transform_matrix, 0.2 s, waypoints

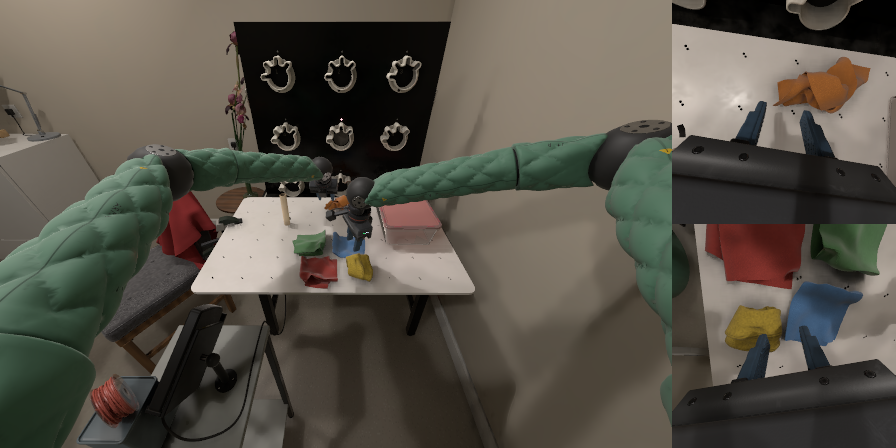R 770 -33 102, 15 7 -99, 89 41 17, 41. L 1086 79 85, 50 -5 -87, -9 -100 0, 46. Base. Head 2 36. Camera 154 3 637, 80 3 -60, 4 -100 0
right matrix: -0.420 0.895 0.153 0.770 0.908 0.413 0.073 -0.033 0.002 0.170 -0.985 0.102; gripper: 0.041
left matrix: 0.864 -0.089 0.495 1.086 -0.075 -0.996 -0.049 0.079 0.498 0.005 -0.867 0.085; gripper: 0.046
base: 0.000 0.000 0.000
head: 0.035 0.630

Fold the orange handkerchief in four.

right matrix: -0.421 0.894 0.154 0.770 0.907 0.415 0.072 -0.033 0.001 0.170 -0.985 0.102
left matrix: 0.861 -0.124 0.492 1.093 -0.105 -0.992 -0.066 0.080 0.497 0.005 -0.868 0.084
head: 0.034 0.628
